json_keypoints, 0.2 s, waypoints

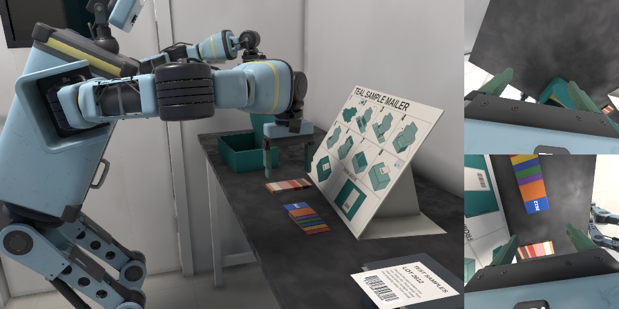R 549 -317 923, 1 0 -100, -100 -5 -1, 94. L 621 290 1032, 1 0 -100, 43 -90 1, 110. Base. Camera 248 -1120 1235, 19 94 -30, 98 -21 -5
{"right": {"points": [548.6, -316.5, 1042.8, 606.4, -313.8, 923.1, 492.1, -319.3, 922.5]}, "left": {"points": [620.8, 290.4, 1152.4, 649.2, 231.1, 1032.8, 593.8, 348.6, 1031.9]}, "base": [0.0, 0.0, 0.000]}

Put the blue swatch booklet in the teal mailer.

{"right": {"points": [554.6, -374.3, 1038.8, 612.4, -372.0, 919.1, 498.0, -376.6, 918.5]}, "left": {"points": [620.9, 290.4, 1152.1, 649.3, 231.1, 1032.5, 593.8, 348.6, 1031.7]}, "base": [0.0, -0.2, 0.000]}
